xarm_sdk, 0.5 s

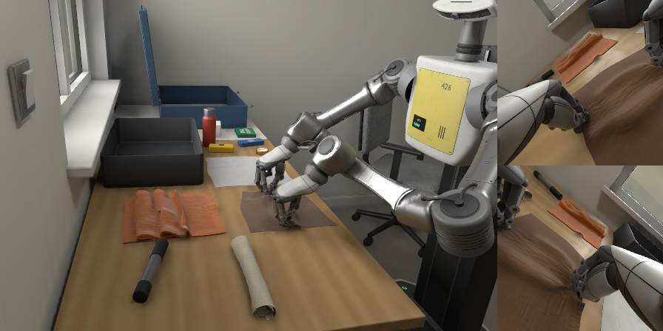R 582 -106 15, 0 1 -100, 100 2 0, 0, tips 19 51 131, 29 58 135, 6 55 133, -11 47 60. L 597 99 16, 0 -1 -100, -100 7 0, 0, tips 19 -54 133, 28 -56 136, 5 -36 126, -11 -45 61. Base. Camera 953 1004 551, -24 -90 -36, -97 24 5
right.set_servo_cartesian([581.6, -105.9, 15.5, -180.0, -0.3, 91.0])
right.set_gripper_position(0)
right.move_thumb(18.9, 51.0, 131.0)
right.move_index(29.2, 57.7, 134.8)
right.move_middle(6.2, 55.0, 133.0)
right.move_ring(-10.8, 46.9, 60.4)
left.set_servo_cartesian([597.2, 98.5, 16.2, 179.8, -0.3, -94.2])
left.set_gripper_position(0)
left.move_thumb(19.1, -53.6, 132.8)
left.move_index(27.9, -56.0, 136.3)
left.move_middle(4.6, -36.4, 125.8)
left.move_ring(-10.7, -45.3, 61.1)
base.move(0.0, 0.0, 0.0)

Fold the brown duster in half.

right.set_servo_cartesian([582.8, -105.1, 15.4, -179.9, -0.3, 91.0])
right.move_thumb(22.9, 81.9, 112.0)
right.move_index(21.1, 37.7, 125.2)
right.move_middle(5.2, 39.5, 124.1)
right.move_ring(-10.8, 46.2, 60.7)
left.set_servo_cartesian([597.7, 98.4, 13.7, 179.7, -0.3, -94.2])
left.move_thumb(24.0, -89.2, 110.0)
left.move_index(18.7, -31.3, 124.8)
left.move_middle(4.7, -34.2, 124.1)
left.move_ring(-10.7, -45.6, 60.2)
